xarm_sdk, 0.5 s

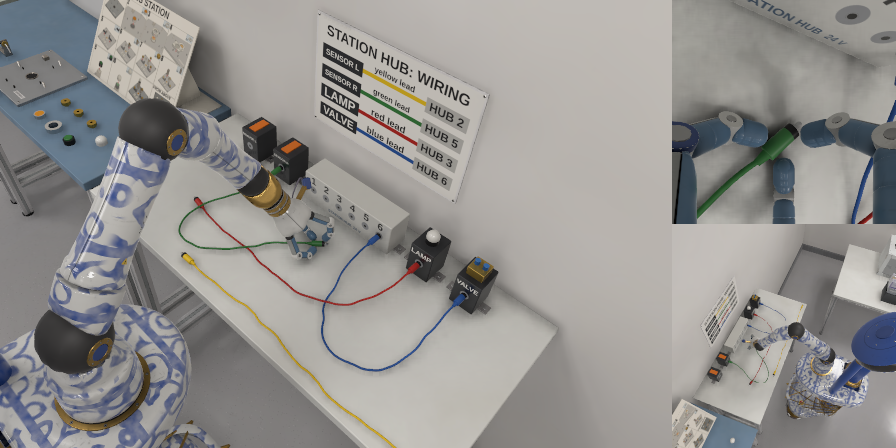R 598 -8 10, 42 -41 -81, -33 -90 29, 29, tips 0 -23 133, 20 12 133, -19 11 133. Base. Camera -17 -563 970, 53 43 -73, 68 -73 6
arm.set_servo_cartesian([598.5, -7.6, 9.7, 160.5, -30.8, -9.7])
arm.set_gripper_position(175)
arm.move_thumb(0.0, -22.7, 132.8)
arm.move_index(19.6, 11.6, 132.6)
arm.move_middle(-19.4, 11.1, 133.0)
base.move(0.0, 0.0, 0.0)

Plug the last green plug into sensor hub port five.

arm.set_servo_cartesian([599.5, -6.9, 4.5, 160.4, -30.8, -9.6])
arm.set_gripper_position(73)
arm.move_thumb(0.0, -14.9, 132.6)
arm.move_index(13.0, 7.6, 132.7)
arm.move_middle(-10.9, 6.3, 132.9)
